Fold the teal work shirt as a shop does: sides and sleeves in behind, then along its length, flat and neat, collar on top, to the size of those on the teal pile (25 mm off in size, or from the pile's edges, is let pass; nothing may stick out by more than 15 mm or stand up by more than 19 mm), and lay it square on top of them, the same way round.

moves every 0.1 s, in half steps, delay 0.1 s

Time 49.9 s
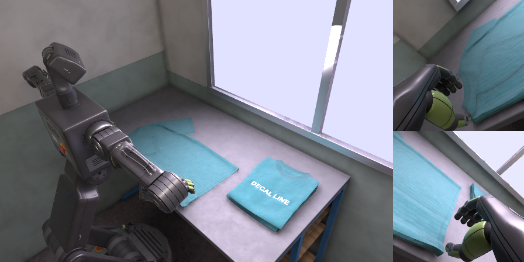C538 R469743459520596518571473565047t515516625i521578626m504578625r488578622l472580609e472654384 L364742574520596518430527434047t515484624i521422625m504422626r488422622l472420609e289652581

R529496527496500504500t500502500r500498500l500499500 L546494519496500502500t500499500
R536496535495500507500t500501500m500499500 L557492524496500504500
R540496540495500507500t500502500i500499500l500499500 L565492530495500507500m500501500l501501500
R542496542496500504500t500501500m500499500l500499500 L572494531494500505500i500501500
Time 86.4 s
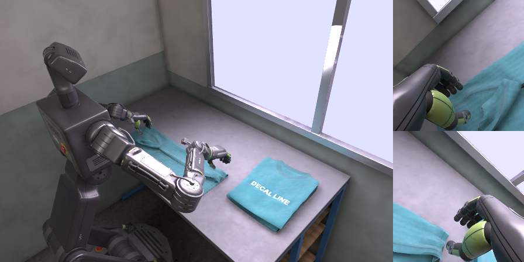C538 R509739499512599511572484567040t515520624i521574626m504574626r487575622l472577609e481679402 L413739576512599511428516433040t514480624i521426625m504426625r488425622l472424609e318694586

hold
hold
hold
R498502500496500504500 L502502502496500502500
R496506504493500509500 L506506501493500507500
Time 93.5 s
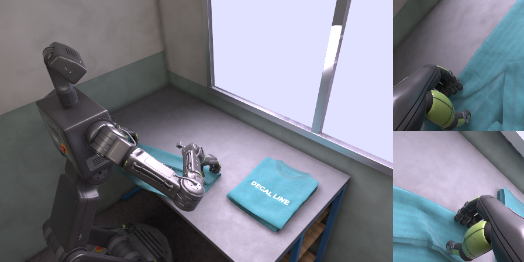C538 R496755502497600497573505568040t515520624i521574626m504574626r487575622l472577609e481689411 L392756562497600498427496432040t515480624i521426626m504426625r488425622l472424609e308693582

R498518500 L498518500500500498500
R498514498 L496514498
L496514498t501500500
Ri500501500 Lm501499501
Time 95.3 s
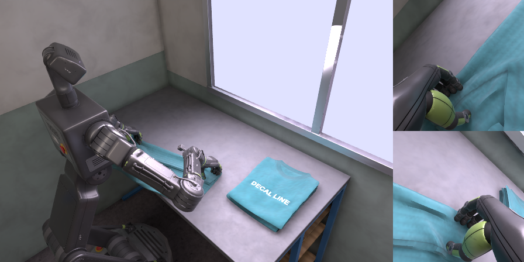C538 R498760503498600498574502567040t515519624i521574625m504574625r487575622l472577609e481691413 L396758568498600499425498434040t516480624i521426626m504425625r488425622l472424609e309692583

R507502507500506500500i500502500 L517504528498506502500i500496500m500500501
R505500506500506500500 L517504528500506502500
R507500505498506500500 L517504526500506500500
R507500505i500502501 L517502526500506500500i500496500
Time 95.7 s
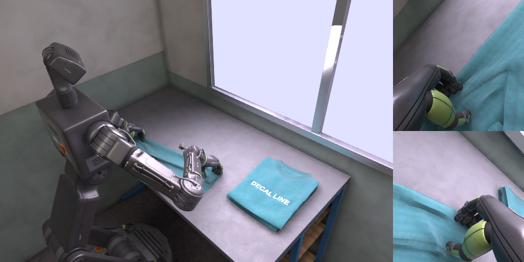C538 R499760504498600499577502564041t515519624i521574625m504574625r487575622l472577609e481692415 L400759574498600498422497438040t516480625i521426625m504425626r488425622l472424609e311691585

R507500507500504500500m500501501 L517502526500506502500t499500499
R507500507500506500500t500501500 L519502526500506500500
R507500505 L519502526500506500500i500499500
R506502503500504500500 L518502522500506500500t499500500
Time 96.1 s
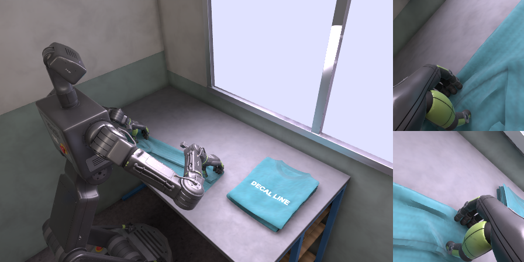C538 R500760506498600498579503561041t515519624i521574625m504575625r487575622l472577609e481693417 L404759580498600499419498442041t515480624i521423625m504426626r488425622l472424609e313690586

R506502503500504502500m501501500 L520500522500504500500m499498500e517494510
R504502504500504502500i500502500 L520500522500504500500t500498500i500501500m500501500r500505500l500505500e517494510
R505502506500504500500 L518500522500506500500t500493500i500503500m500502500
R507500505500504500500 L518500520t501490499i500505500m500504500
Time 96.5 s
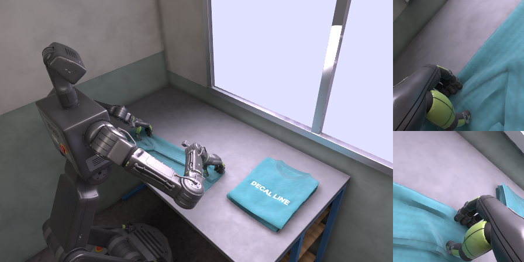C538 R502760507498600499581503559040t515519624i521574625m504574625r487575622l472577609e481694418 L408759584498600499417498445040t515481624i521424625m504426625r488426622l472425610e316689588

R506500503498504500500 L520500522500504500500r500503500l500502500
R506502503498504500500 L520500522500506500500t500496500i500503500m500502500r500504500l500503500
R506502503500504500500t499500500 L520500520500506500500m500502500r500504500l500504500
R504500504500504500500 L520498520500504500500t499500500r500504500l500504500
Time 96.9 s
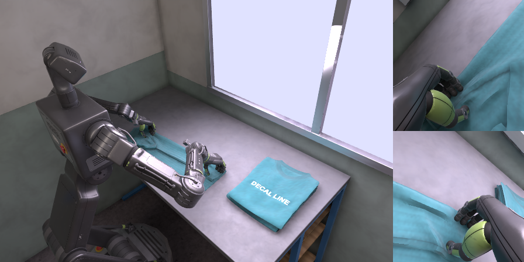C538 R503760508498600498582503557040t515519624i521574625m505575625r487575622l472577609e481695420 L413759589498600499414497448027t516472623i521430625m504431625r488432622l472430610e319690589

R504500504m499501500 L520498520500504500500m500501500
R506500503500504500500 L518498520500504500500t500501500r500502500l500502500
R506500503 L520498520500504500500
R504500502500504500500m500500501 L520498520500506500500
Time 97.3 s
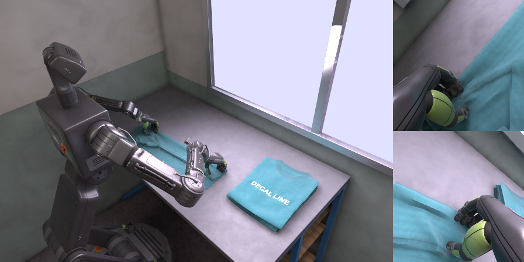C538 R504760509498600498583503555040t514519624i521574625m504575625r487575622l472577609e481695421 L417759593497600499413497451026t515473624i521431625m504433625r488435622l472433610e323690590

R504500502 L516498516
R504500502500502500500t501500501i501502501 L513498513500502498500t500501500
L511498509502502498500
R502502500500502500500t501500500m500501500 L509498507502502500500
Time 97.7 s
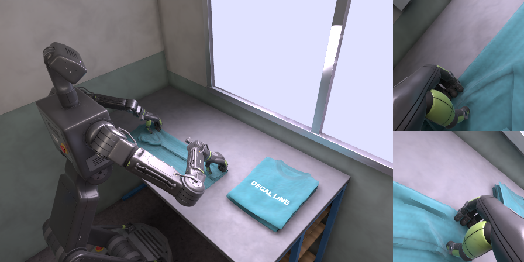C538 R505760510498600499585502553040t515519625i521574625m504574626r487575622l472577609e481696422 L421759598497600498411497454027t515474624i521431625m504433625r488436622l472434610e326690591

R502502500
Ri500503500
hold
hold
hold
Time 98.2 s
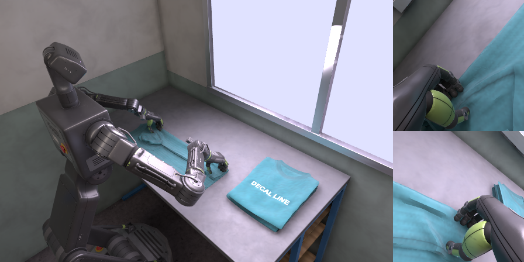C538 R506760510498600499585502552040t515519625i521574626m504574625r487575622l472577609e481696422 L422759599497600499411497455028t515475624i521431625m504433625r488436622l472434610e328690591

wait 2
R500494498 L498494500
R498488498i499502500 L498486498
R500478498 L500478498
R500470498 L500474496
R498464498i500498500 L498470496t500505501i500495501m500492501r500489500l501491500
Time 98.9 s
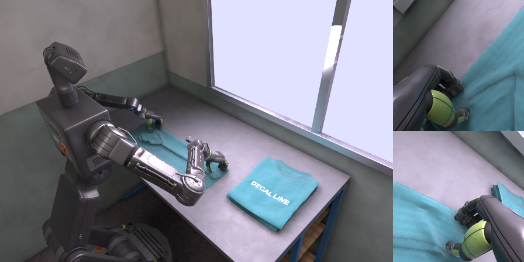C538 R506758510498600498585502552042t515519625i521576626m504575626r487575622l472577609e482695422 L422757599497600499411497455028t515475624i521430625m504433625r488436622l472434610e327689592

R498462498 L496466496
R498462498e510482499 L496466496498500500500i500497500r500492500l500491500
R493466495498498502500 L496468496t500502500r500497500
R489470491498496502500 L494470497
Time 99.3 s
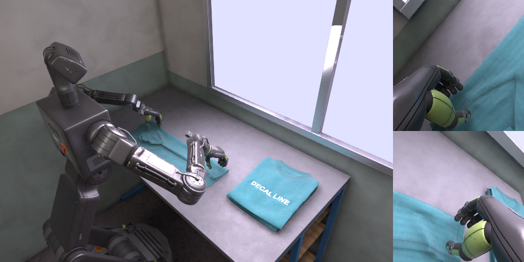C538 R506750510498600499585502552041t515519625i521574626m504575626r487575622l472577609e483692421 L421750598497600499411497455039t515480625i521426626m504426626r488426622l473425610e326686593

R484470486498494502500 L490472497500498502500
R480472482498490502500 L488474497498496504500
R475474476498488502500 L486474497498496504500
R471476473498488504500 L486474497498494504500
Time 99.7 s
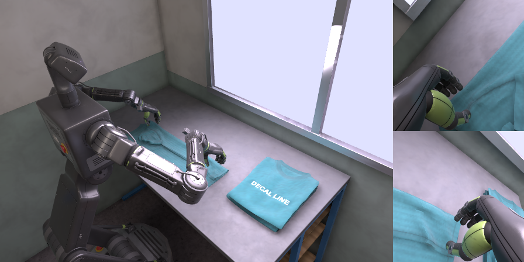C538 R503744507497600497583505556041t515519625i521574626m504575626r487575622l472577609e484688418 L420744598496600498412495453039t515480625i521426625m504425626r488425622l472423610e324684593

R469478471498486504500 L484476498496494504500
R471482473496486504500 L484482498496494504500
R473488477496490504500 L486486497
R480492482498492502500 L490490499498498502500
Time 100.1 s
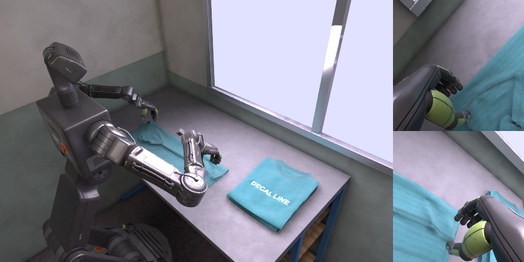C538 R496739501494600495576508564041t515519625i521574626m504575626r487575622l472577609e484683411 L416740598493600496414492450040t515480625i521426625m504425626r488425622l472423610e322681594

R484494486498492502500 L492492499498498502500
R491496491
hold
hold
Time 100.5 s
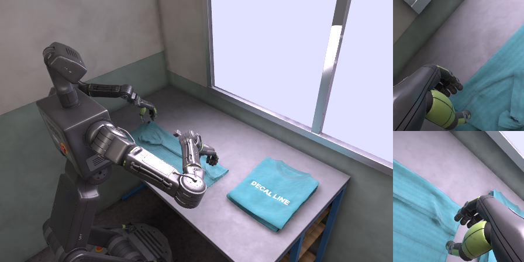C538 R493738498493599493573510568041t515519625i521574626m504575626r487575622l472577609e483681408 L415738597492600495415490449040t515480625i521426625m504425626r488425622l472423610e321680594

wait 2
B500499496
B500496484
B501492467
B501488451
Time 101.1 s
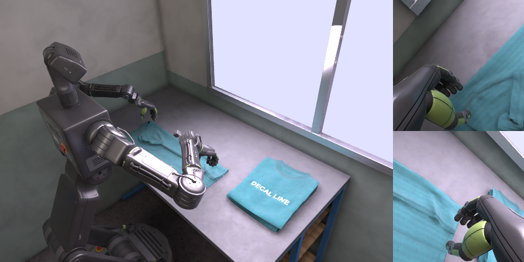C538 R494738496493599493574510566041t515519625i521574626m504575626r487575622l472577609e482681406 L417739596492600495414490450040t515480625i521426625m504425626r488425622l472423610e324680594

B501485441
B501484436
B501484436
B500485442
